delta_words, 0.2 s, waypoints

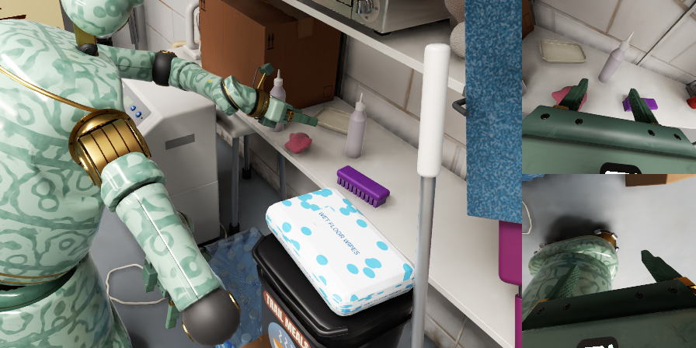R -203 947 820, -18 98 -11, 52 0 -85, 110. L 125 669 1186, 87 41 28, 40 -23 -89, 73. Camera 1414, 1 58 81, 100 -2 0

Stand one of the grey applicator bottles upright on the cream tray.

R right 0 L right 26 down 8 away 3 tipaway 12 cw 7
